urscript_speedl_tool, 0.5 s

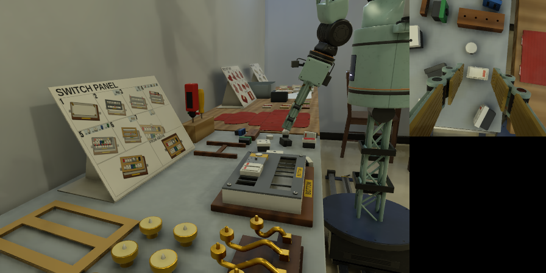R 315 234 1018, -36 92 15, 38 -1 93, 56. Base. Camera 304, -1 26 96, 100 5 0

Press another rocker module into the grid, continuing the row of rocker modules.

speedl(in_tool([0.025, -0.002, -0.002, 0.01, -0.62, 0.01]), a=5)
rq_move(174)
set_base([0.000, 0.000, 0.000])
